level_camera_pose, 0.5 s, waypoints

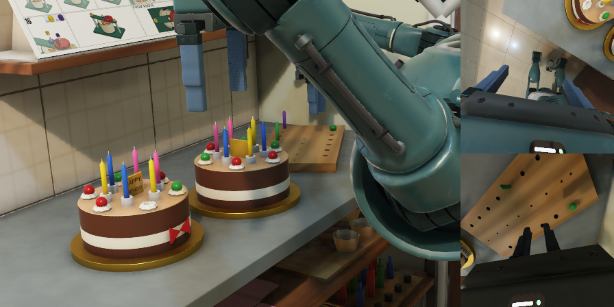R 183 329 1551, 0 100 -1, 60 1 80, 26. L -22 139 787, 0 100 0, 39 0 92, 110. Base. Camera 427, -2 27 96, 100 6 0
R546582638500600499560501580026 L494535447500600500539500592110 B500500500

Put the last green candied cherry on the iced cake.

R557591658500600500560500580026
